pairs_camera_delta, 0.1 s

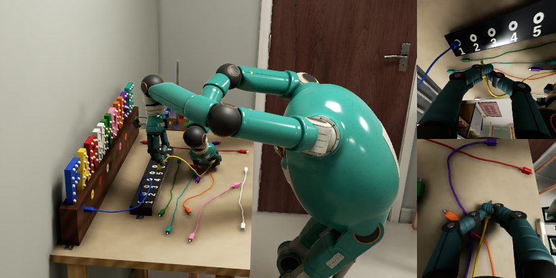R 2 85 2056, 20 40 90, 96 -26 -11, 0, tips 0 -7 144, 12 0 143, -12 14 147. L -151 65 1790, 9 97 21, 40 -22 89, 0, tips 0 6 143, 12 4 143, -12 -14 147. Base. Camera 1744, 3 -92 -39

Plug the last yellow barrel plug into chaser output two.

R: position x=+0 y=-18 z=-9 rotation rx=-0.6 ry=-0.2 rz=+0.4 thumb thumb_x=+0 thumb_y=+22 thumb_z=-14 index index_x=+0 index_y=-13 index_z=-7 middle middle_x=+0 middle_y=-26 middle_z=-13 | L: position x=+0 y=-3 z=-2 rotation rx=+0.0 ry=+0.1 rz=+0.3 thumb thumb_x=+0 thumb_y=-26 thumb_z=-17 index index_x=+0 index_y=+16 index_z=-10 middle middle_x=+0 middle_y=+27 middle_z=-14 | base forward=+0 left=+0 turn_left=+0.0
